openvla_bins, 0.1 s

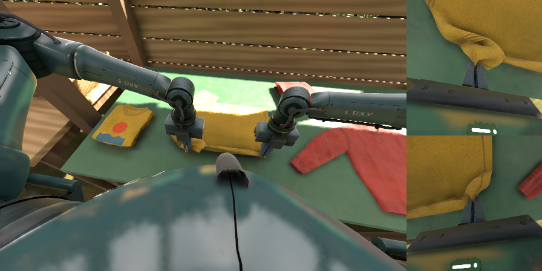R 218 59 487, -2 67 74, 99 13 -9, 4. L -56 34 484, -1 65 76, 99 13 -9, 4. Base. Head 9 54. Camera 476, 0 -58 -81

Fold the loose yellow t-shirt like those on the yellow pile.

128 126 130 121 127 128 7 130 124 132 124 127 129 4 128 128 128 128 128
